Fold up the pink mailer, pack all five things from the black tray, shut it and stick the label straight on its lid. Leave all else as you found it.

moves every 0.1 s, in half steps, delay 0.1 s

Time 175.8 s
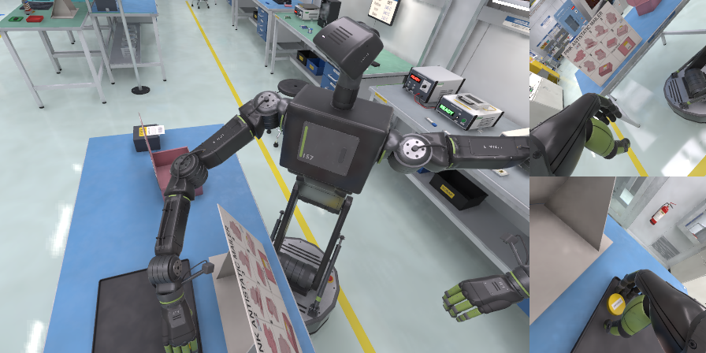C542 R466709313500600500539500408052t515512624i521579625m504579625r488579622l472580609e454643408 L640674328499600500600501503040t515481625i521426625m504425625r488425621l472423609e687594388

Ri500495500m500495500r500495500l500494500
Rt500505500i500495500r500495500
Rt500505500i500495500m500496500r500495500l500495500
Rt500505500i500495500m500496500r500495500l500495500
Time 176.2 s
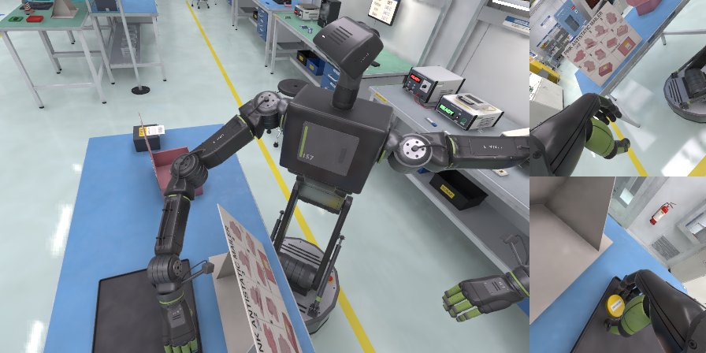C542 R466709313500600500539500408045t515514625i521574625m504574625r488573622l472574609e454643408 L640674328499600500600501503040t515481625i521426625m504425625r488425621l472423609e687594388

Rt500506500i500495500m500496500r500495500l500495500
Rt500506500i500495500m500496500r500495500l500495500
Rt500506500i500495500m500496500r500495500l500495500
Rt500507499i500495500m500496500r500495500l500495500
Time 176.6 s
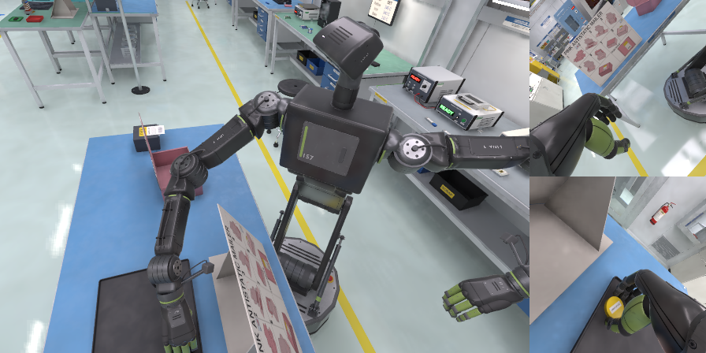C542 R466709313500600500539500408038t515516625i521569625m504569625r488568622l472568609e454643408 L640674328499600500600501503040t515481625i521426625m504425625r488425621l472423609e687594388

Rt500502499i501500500m500495500r500495500l500495500
Rt501508499i500497499m500499500r500497500l500499500
Rt501515498i500494499m500498499r500499500
Rt502522496i499491498m500497498
Rt501520496
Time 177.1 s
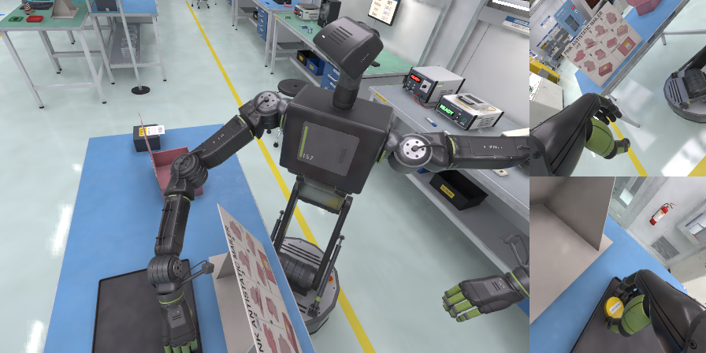C542 R466709313500600500539500408035t515518624i521567626m504568625r488563622l472565609e454643408 L640674328499600500600501503040t515481625i521426625m504425625r488425621l472423609e687594388

Rt501520496i500489497m500494498r500499500l500499500
Rm500493498
hold
hold
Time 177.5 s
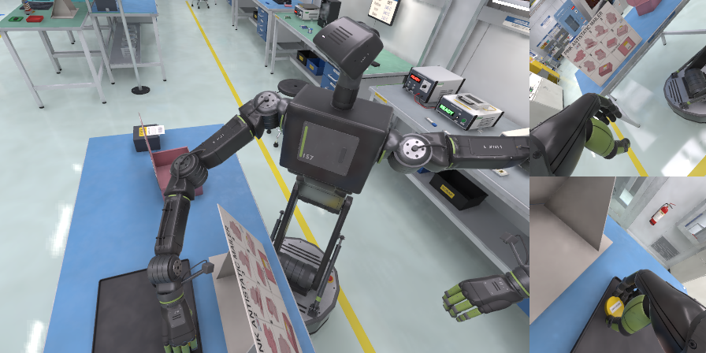C542 R466709313500600500539499408033t515519624i521567626m504568625r488562622l472564609e454643408 L640674328499600500600501503040t515481625i521426625m504425625r488425621l472423609e687594388

R491478502
R482450500
R470418495
R467406500e479452503
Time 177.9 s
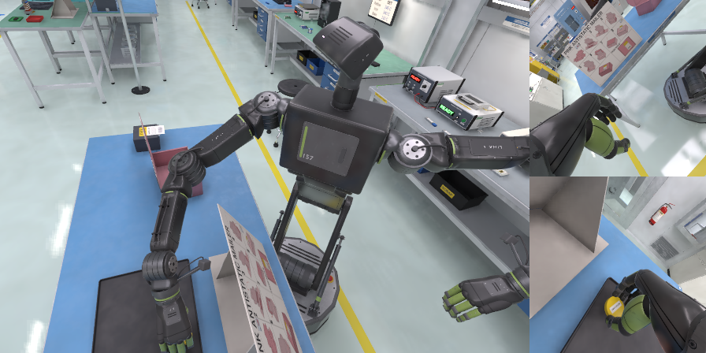C542 R462699312500600500539500408033t515519624i522567626m504568625r488562622l472564609e452639408 L640674328499600500600501503040t515481625i521426625m504425625r488425621l472423609e687594389

R462410528e463452524
R461428558
R465456584
R469476602500498500500
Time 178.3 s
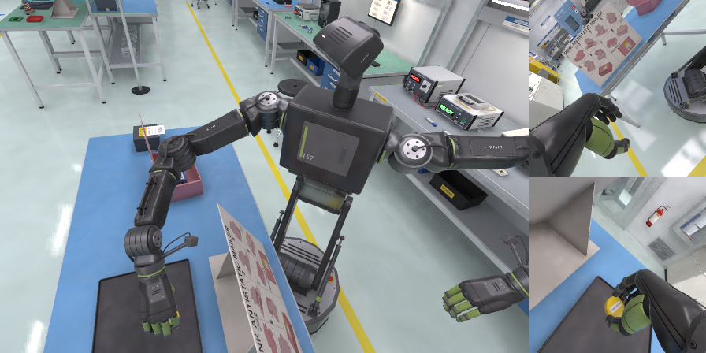C542 R454684323500600499539499408033t515519624i522567626m504568625r488562622l472564609e442631420 L640674328499600500600501503040t515481625i521426625m504425625r488425621l472423609e687593389

R471492610
R473494611502498499500
R476494607
R478494608500498498500
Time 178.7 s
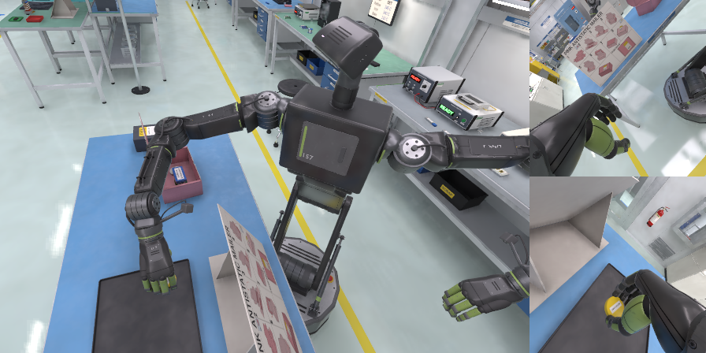C542 R448682346500600500540500408033t515519624i522567626m504568625r488562622l472564609e435629443 L640674328499600500600501503040t515481625i521426625m504425625r488425621l472423609e687594388

R481494611
R485494610
R491496613
R495496612
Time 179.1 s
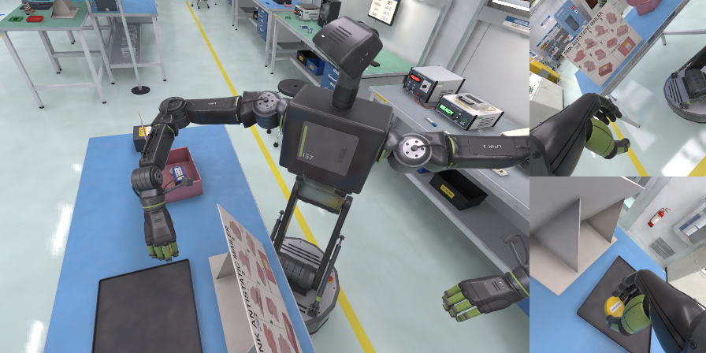C542 R445681367500600499540500409033t515519624i522567626m504568625r488562622l472564609e435625460 L640674328499600500600501503040t515481625i521426625m504425625r488425621l472423609e687594388

R502496610
R506496609502498499500
R508498609
R511498608e541442584
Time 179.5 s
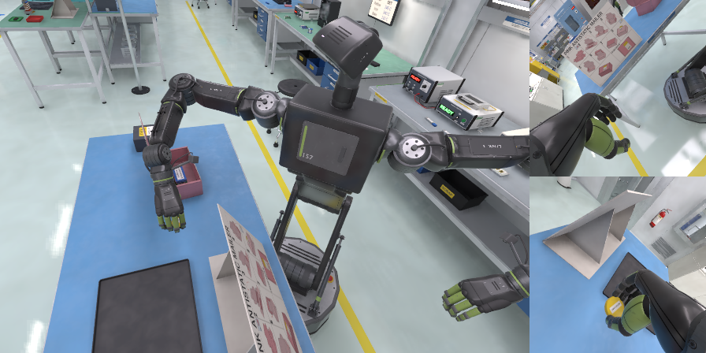C542 R446681394500600500541500409033t515519624i522567626m504568625r488562622l472564609e441610486 L640674328499600500600501503040t515481625i521426625m504425625r488425621l472423609e687594388

R511496608e549440578
R509496607e555444571
R506500611t503519496i499489497m501493498
R499498607
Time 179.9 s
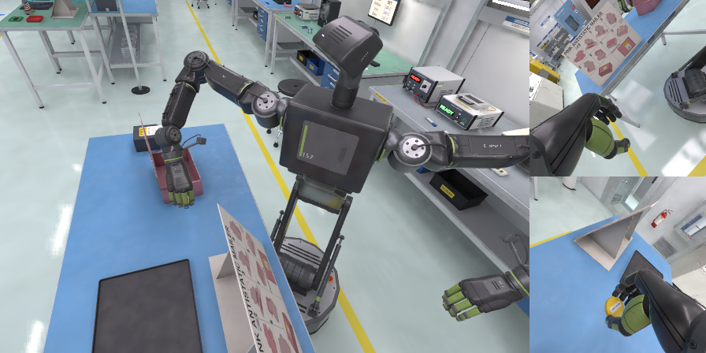C542 R448680418500600500541500409033t515519624i522567626m504568625r488562622l472564609e453597503 L640674328499600500600501503040t515481625i521426625m504425625r488425621l472423609e687593388

R487498604500498500500
R475500601
R462502598
R450502593500500498500
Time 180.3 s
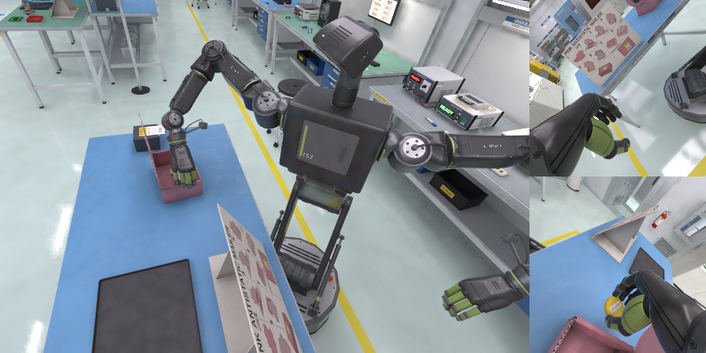C542 R443680441499600500542500409033t516519624i521567626m504568625r488562622l472564609e466594514 L640674328499600500600501503040t515481625i521426625m504425625r488425621l472423609e687593388

R445502589
R441504589
R442506587
R445512581t500519496
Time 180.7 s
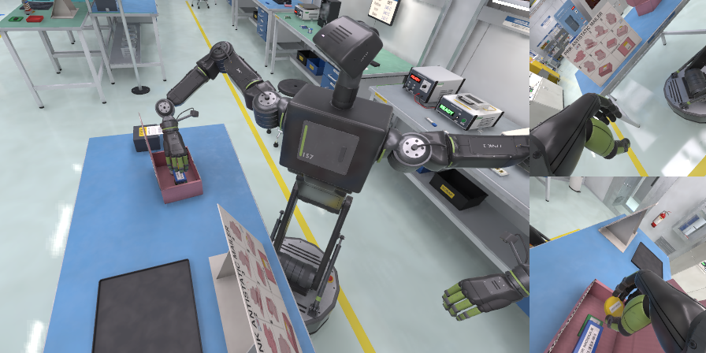C542 R431681461500600499542499409033t516519624i521567626m504568625r488562622l472564609e470597518 L640674328499600500600501503040t515481625i521426625m504425625r488425621l472423609e687593388

R460538560
R474566537
R486574515
R495568503
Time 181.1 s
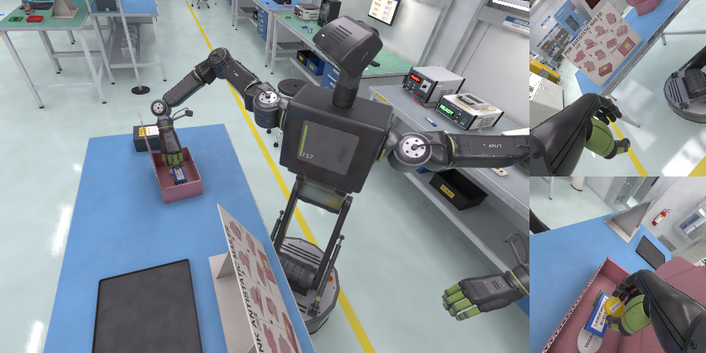C542 R424693471501600500542499409033t515519624i521567626m504568625r488562622l472564609e466604516 L640674328499600500600501503040t515481625i521426625m504425625r488425621l472423609e687594388

R500550498
R500532498
R500514498
R500504498
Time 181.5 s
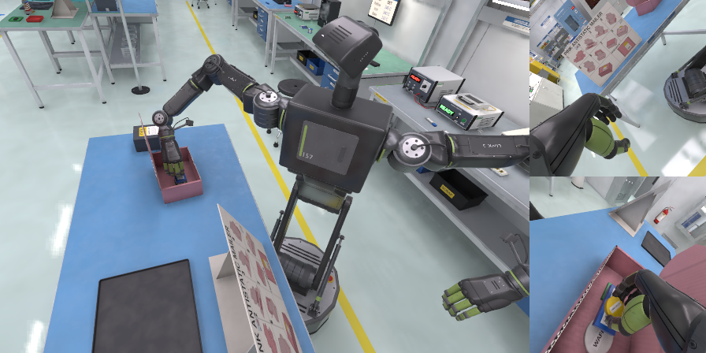C542 R424701471500600500542500409034t515519624i521567626m504568625r488562622l472564609e464607514 L640674328499600500600501503040t515481625i521426625m504425625r488425621l472423609e687593388

Rt501520496i499490497m500495498
R500504498500500500500
hold
hold
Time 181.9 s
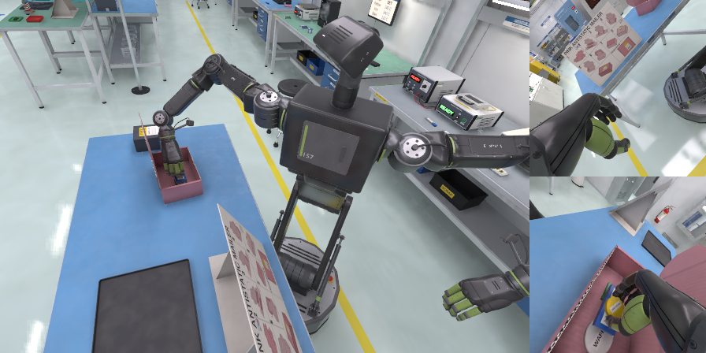C542 R424701471500600501542501409034t515519624i521568625m504568625r488562622l472564609e464607514 L640674328499600500600501503040t515481625i521426625m504425625r488425621l472423609e687593388

R499500498500500500500
hold
hold
hold
hold
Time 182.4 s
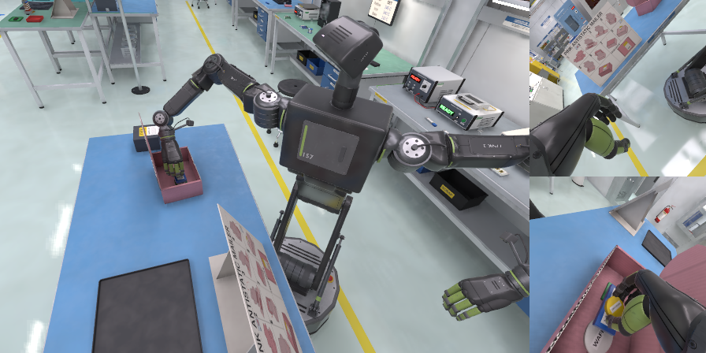C542 R424701471499600501542501409034t515519624i521568625m504569625r488562622l472564609e464607514 L640674328499600500600501503040t515481625i521426625m504425625r488425621l472423609e687593388

R499500498500500500500
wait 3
Rt501513498i500493498m500496499 L496494499
Rt500503500i500498500m500499500 L494488501498502500500
Rt500498500i500501500m500502500r500502500l500502500 L491484502496504499500
R500496500t500496500i500504500m500504500r500504500l500504500 L489480502496504499500
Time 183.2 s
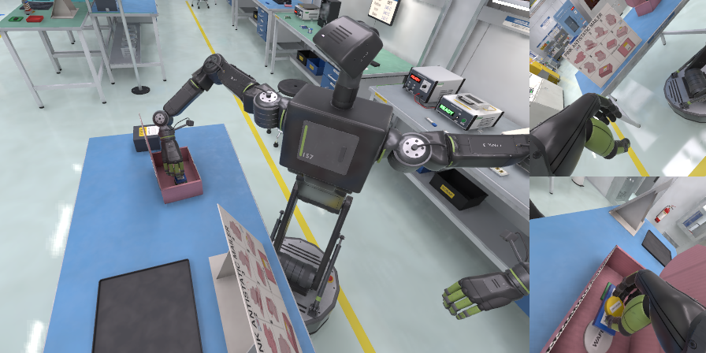C542 R424701471499600501542501409036t515518625i521569626m504569626r488562622l472564609e464607514 L639672329499600499600501502040t515481625i521426625m504425625r488425621l472423609e687593389

R500478500498500500500t500494500i500509500m500508500r500509500l500509500 L487476501496506499500
R500456500t500489500i500515500m500513500r500516500l499518501 L485472502496506501500
R500432498t500494500i500511500l500517500 L484470504496506501500
R504416493r500512500l501511499 L484468504496506501500
